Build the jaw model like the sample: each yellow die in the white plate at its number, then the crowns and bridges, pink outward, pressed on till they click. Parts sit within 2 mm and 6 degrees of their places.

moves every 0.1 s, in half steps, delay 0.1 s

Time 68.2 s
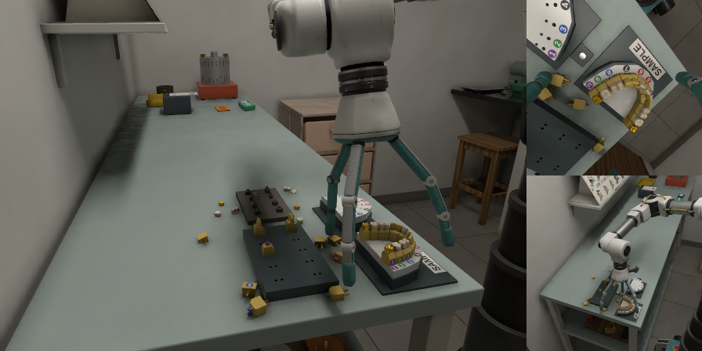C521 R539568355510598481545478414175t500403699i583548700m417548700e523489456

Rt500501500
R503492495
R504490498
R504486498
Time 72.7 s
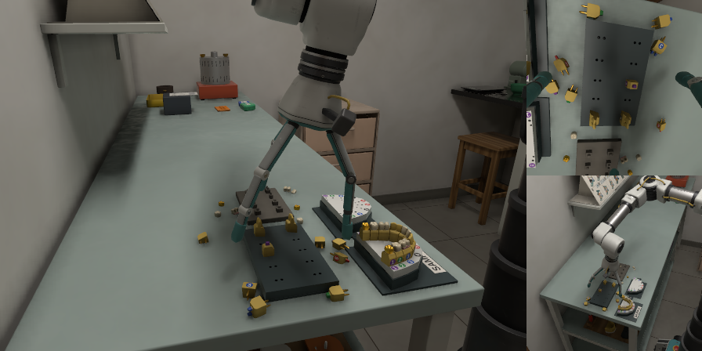C521 R508564370478597504404478516175t500403699i583548700m417548700e520464451

hold
hold
R496510500
R488522500
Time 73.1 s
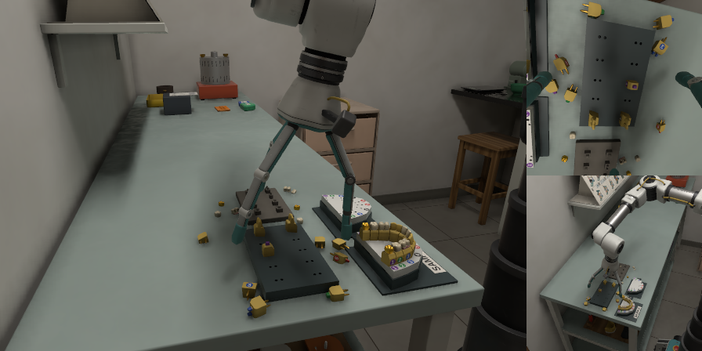C521 R508564370478597504404478516175t500403699i583548700m417548700e520464451

R487528502
R493526501
R498520499
R501514498
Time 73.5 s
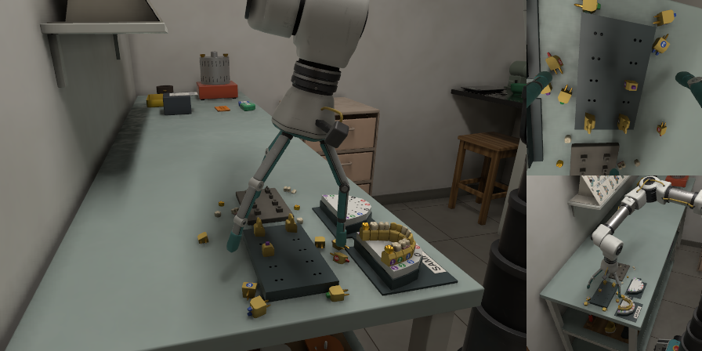C521 R506568370478597504404478516175t500403699i583548700m417548700e520467451

hold
R502504497500498500500
R498502487500486500500
R495500476500472500500
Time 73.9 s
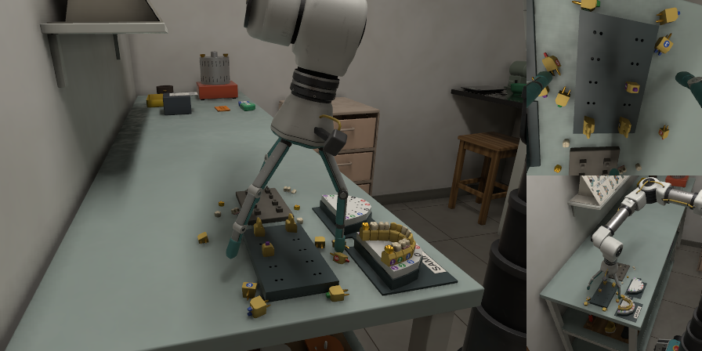C521 R506570370478597504404478516175t500403699i583548700m417548700e520468451

R493500468500462500500
R493498464499458502500
R494498462499456502500
R497498461499454502500
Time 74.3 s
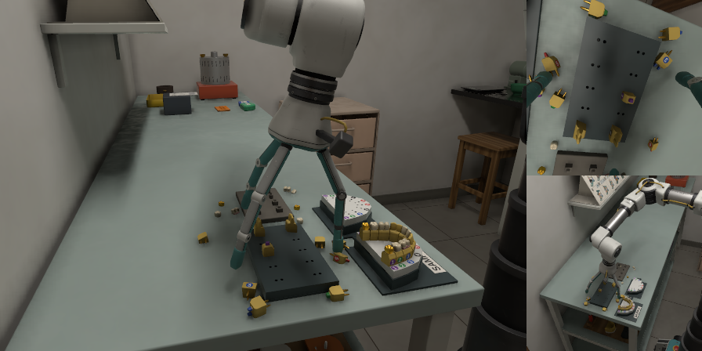C521 R505570366478598500402478500175t500403699i583548700m417548700e520468449

R499498461500454500500
R502498460500454500500
R505498459500454500500
R506498462500456500500
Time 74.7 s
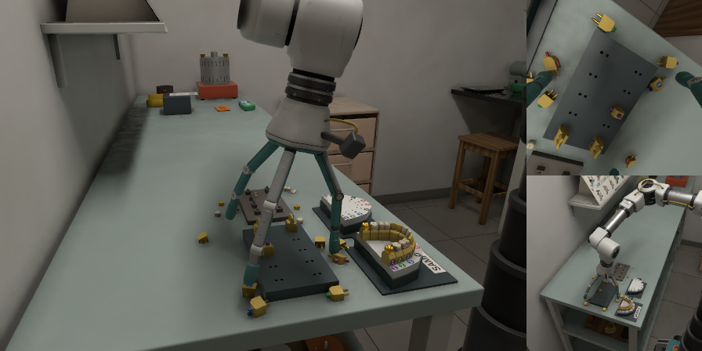C521 R504570360478597495405478476175t500403699i583548700m417548700e520469447

R506498473500468500500
R503496486
R503490495
R504480500
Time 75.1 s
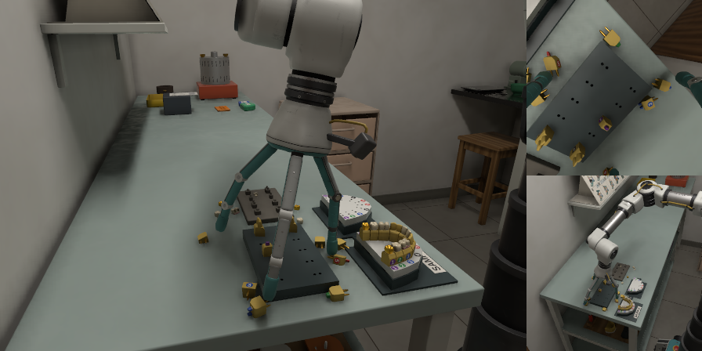C521 R505570355480598491412478459175t500403699i583548700m417548700e520470446

R514466503
R520456505
R520462505
hold
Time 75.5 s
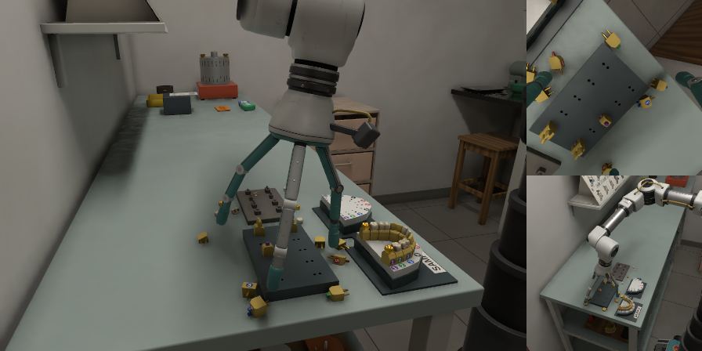C521 R506566355480597490412478458175t500403699i583548700m417548700e520467447

hold
hold
hold
R505482503500508500500
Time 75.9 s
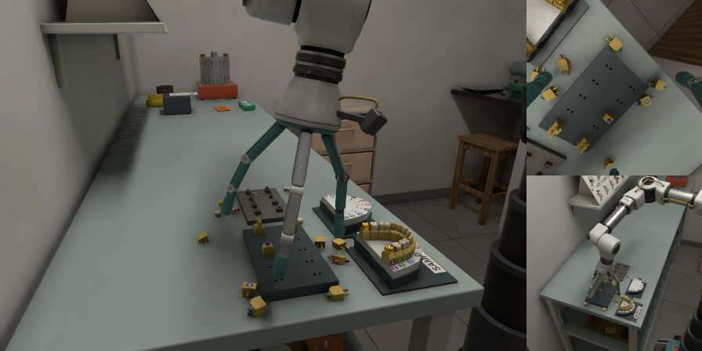C521 R508563356480597490412478458175t500403699i583548700m417548700e520466448

R507468508499518497500
R510458522500538496500
R514458536500558491500
R518464549500582488500
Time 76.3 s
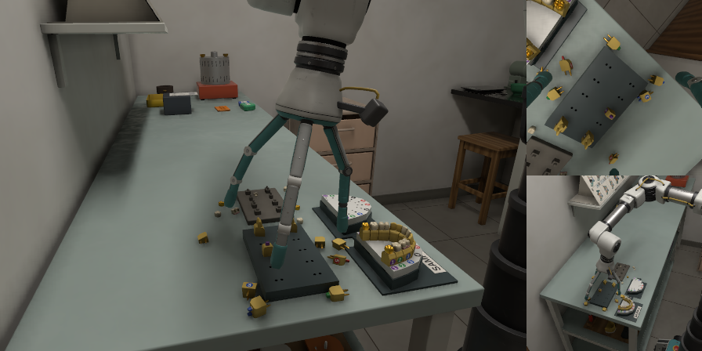C521 R508560357480598491409478465175t500403699i583548700m417548700e520464449

R521470560500598488500
R524478567501610489500e502480524
R525484569504614493500
R527492570505616496500
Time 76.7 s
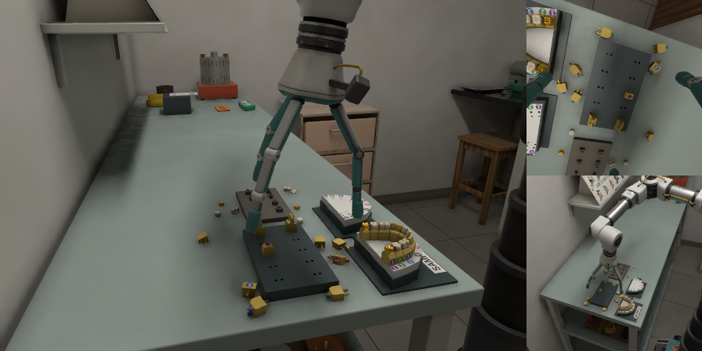C521 R511555366484599499402484510175t500403699i583548700m417548700e521461452

R524498571507616499500
R526506572508618502500
R525512569510616503500
R523520564510606506500
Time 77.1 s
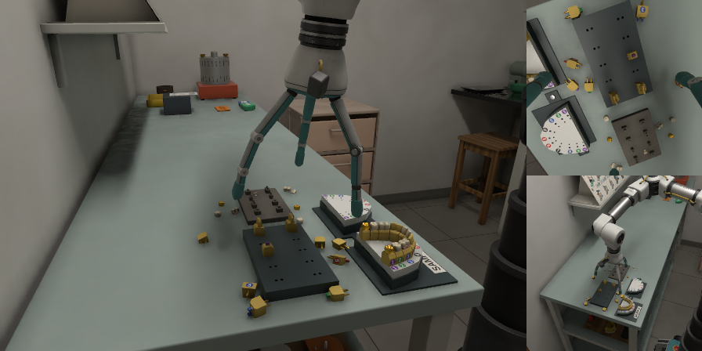C521 R515555378489599511425485564175t500403699i583548700m417548700e521459456

R520526553509590508500
R516532541508568507500
R512532528506546506500
R507524516503528502500
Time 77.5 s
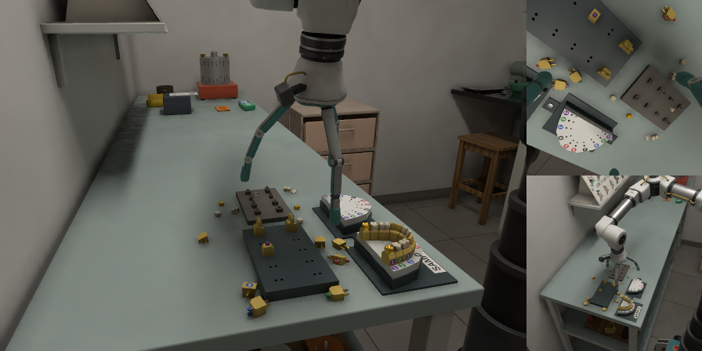C521 R518559388494598520467479592175t500403699i583548700m417548700e521461458

hold
hold
hold
hold
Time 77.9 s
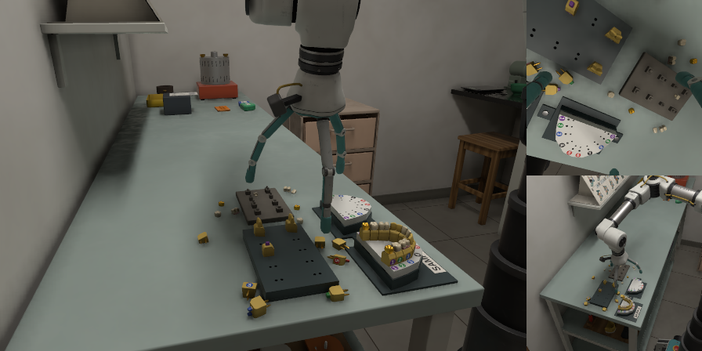C521 R519562390495597522478478595175t500403699i583548700m417548700e521463459

R500510504
R498520512
R498526512
R498524508
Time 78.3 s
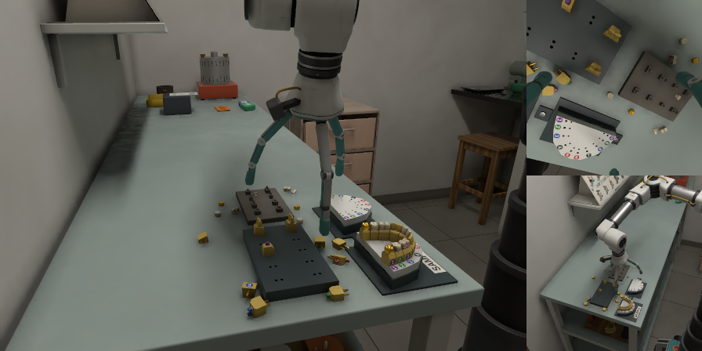C521 R519564391496597522478478595175t500403699i583548700m417548700e521464459

R501518503
R501514498
R503512499
R503510499
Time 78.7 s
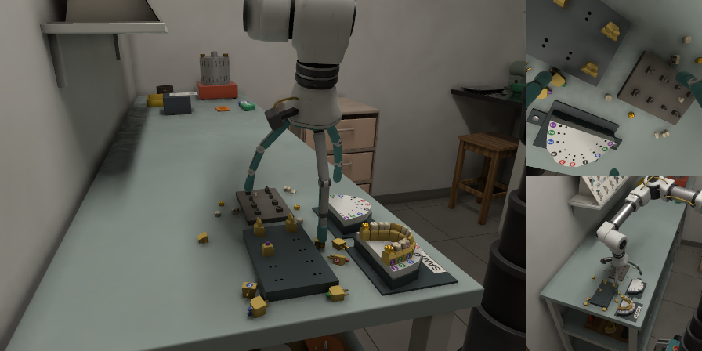C521 R518567392495597522478478595175t500403699i583548700m417548700e521466460

R501506505
R499502513
R498500520e503494518
R496500523t500501500
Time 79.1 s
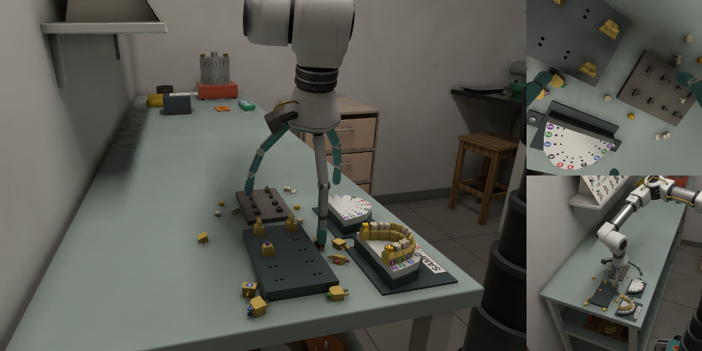C521 R518568393495598522478478595175t500403699i583548700m417548700e521467460

R495498525
R495498525
R495498525
R497498526
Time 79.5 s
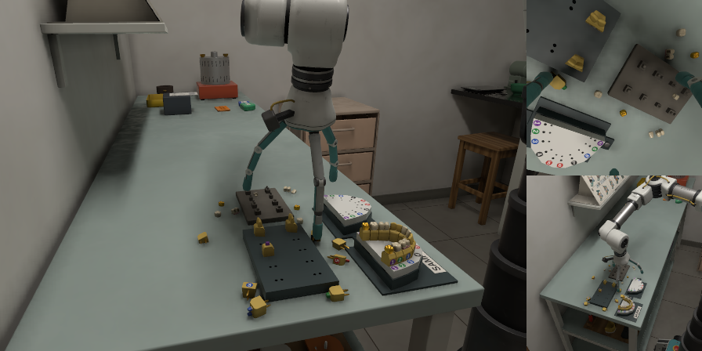C521 R517568397495598522478478595175t500404699i583548700m417548700e522466464

R498498524
R498498524
R496496523
R495496525
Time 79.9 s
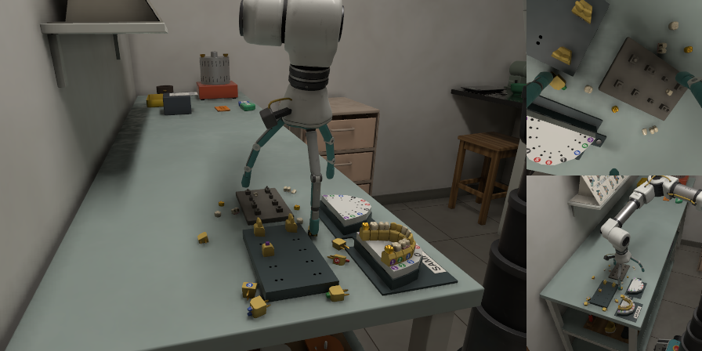C521 R516568401495598522478478595175t500404699i583548700m417548700e523465468

R495498525
R496498523
R497496517
R500494509
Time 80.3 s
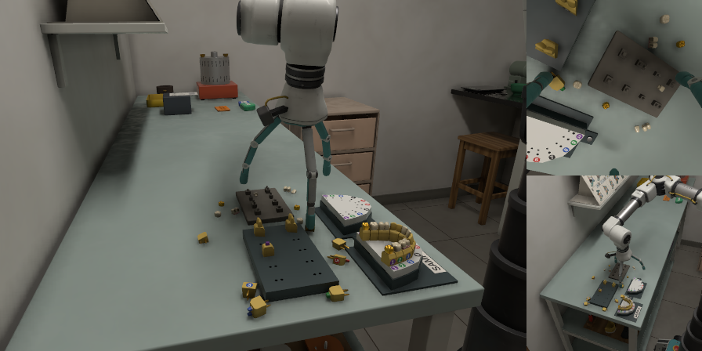C521 R515568405495598522478478595175t500404699i583548700m417548700e523465471

R502492501
R503490499
R503486499
R504480498
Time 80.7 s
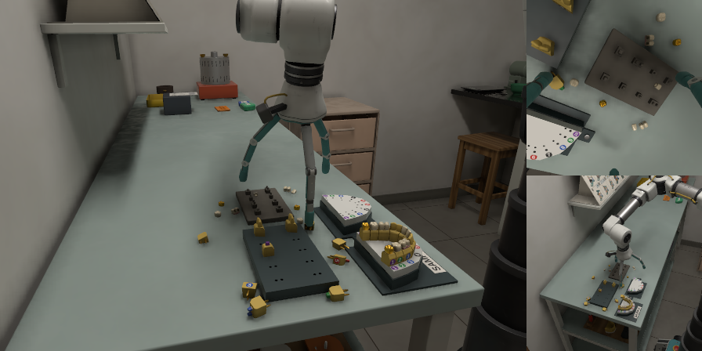C521 R515567406495597522478478595175t500404699i583548700m417548700e524464473

R505470487
R507462476
R507466476
hold
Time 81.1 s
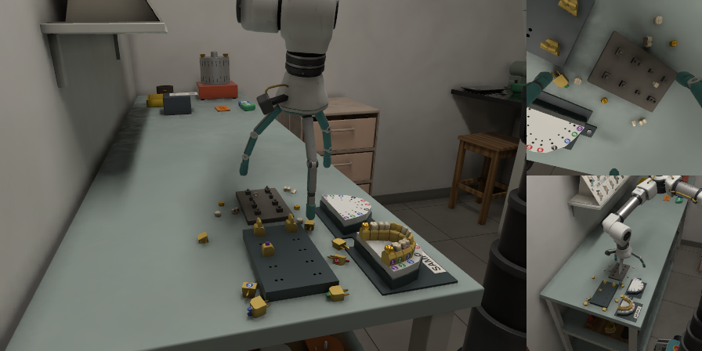C521 R515563404495597522478478595175t500404699i583548700m417548700e524463472

hold
hold
hold
hold
R495492481501502503500
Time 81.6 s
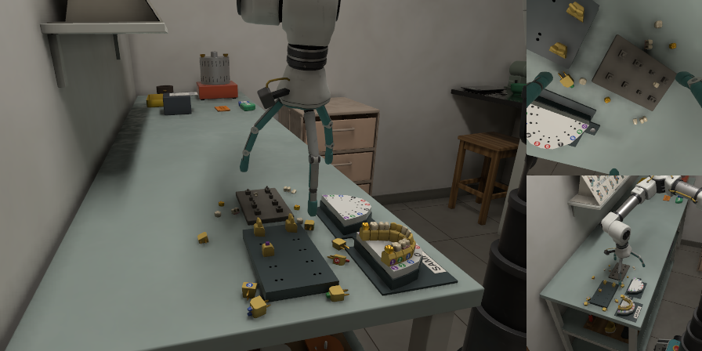C521 R516561403495597522478478595175t500404699i583548700m417548700e523462471

R485488462501504503500
R473484430500508500500
R460486401500512500500
R447490371500516500500
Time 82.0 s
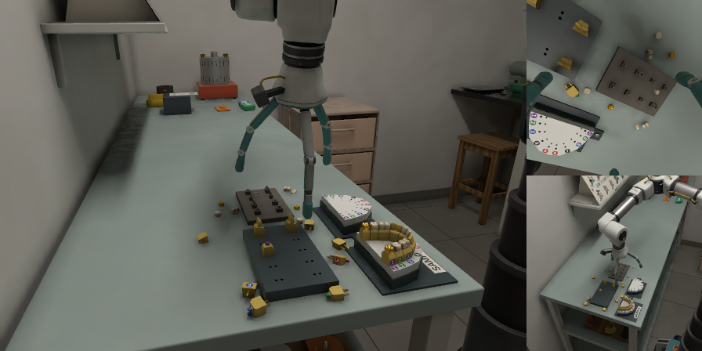C521 R513560397495597522481477595175t500404699i583548700m417548700e522461466

R437494349500518500500e488516355
R438498350499518502500
R445502363499516502500
R458506391499512502500
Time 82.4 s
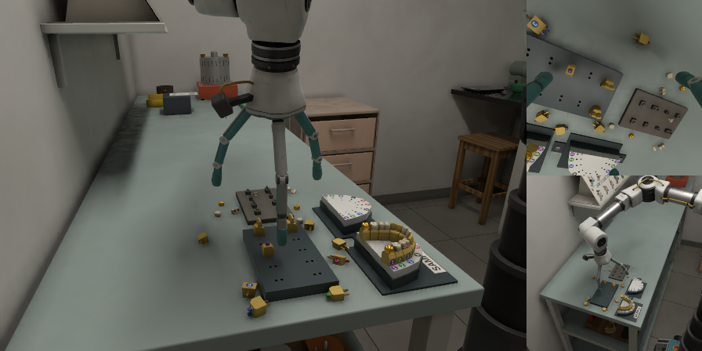C521 R504559376498597523490477597175t500404699i583548700m417548700e520464446

R471508421499510502500
R483508453
hold
hold
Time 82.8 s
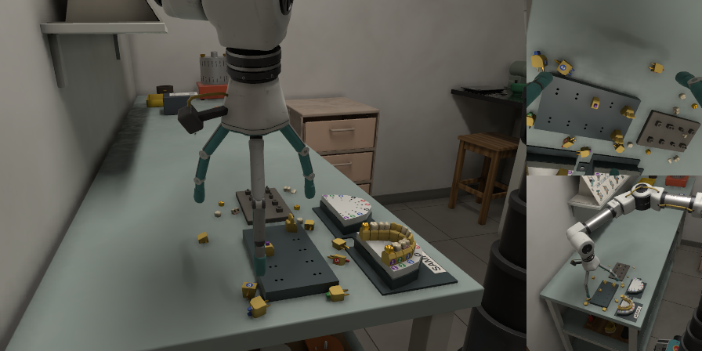C521 R499561364499597523495477597175t500404699i583548700m417548700e521467431

hold
hold
hold
R501508505
R500518512
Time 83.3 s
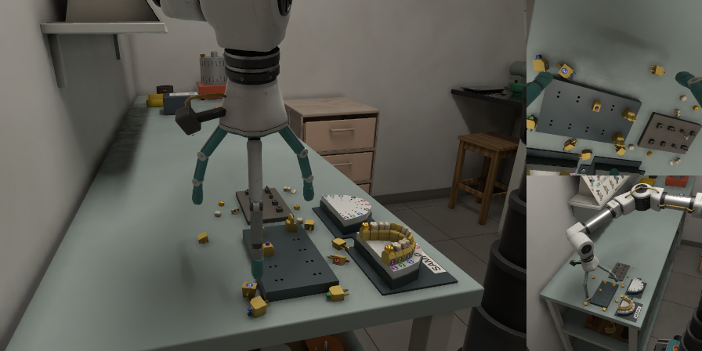C521 R498561363499597523495477597175t500404699i583548700m417548700e522467430

R499526513
R500524509
R502520504
R503514499
